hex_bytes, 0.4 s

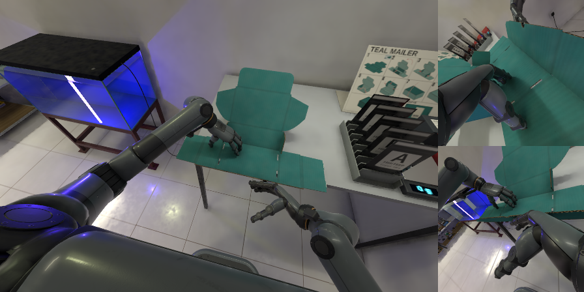R 113 532 193, -88 48 2, 12 18 98, 96, tips 17 -13 122, 29 107 123, 6 107 125, -18 107 121. L 22 571 431, 4 100 7, -96 2 29, 96, tips 18 10 122, 29 -106 123, 6 -107 125, -18 -107 121. Base. Camera 1368, 0 79 61, 100 0 0

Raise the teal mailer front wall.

8E894570D8A74647FB0008008008008008008008008008008008008008008008008008008000007EC7F97F880080080080080D802800800800800800800
